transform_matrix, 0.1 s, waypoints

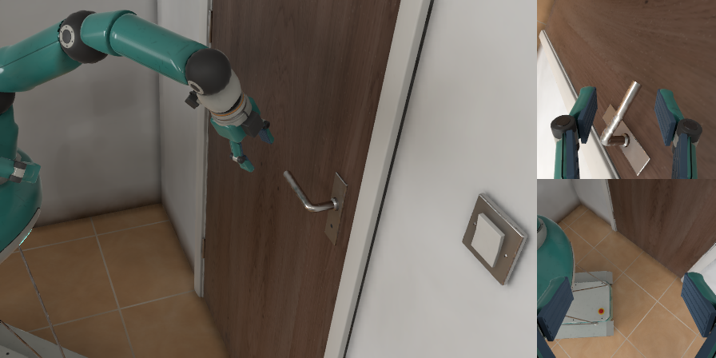R 435 -162 1230, 1 78 -63, 100 -3 -2, 96. L 662 219 1087, 22 46 -86, 21 84 50, 55. Camera 998 -710 1779, -25 75 -61, 92 37 8
right matrix: 0.034 0.999 0.008 0.435 0.628 -0.028 0.778 -0.162 0.778 -0.021 -0.628 1.230; gripper: 0.096
left matrix: -0.951 0.213 0.224 0.662 0.296 0.838 0.458 0.219 -0.090 0.502 -0.860 1.087; gripper: 0.055

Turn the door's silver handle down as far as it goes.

right matrix: 0.034 0.999 0.008 0.434 0.627 -0.028 0.778 -0.162 0.778 -0.021 -0.628 1.230
left matrix: -0.851 0.412 0.326 0.686 0.525 0.649 0.550 0.209 0.015 0.639 -0.769 1.077
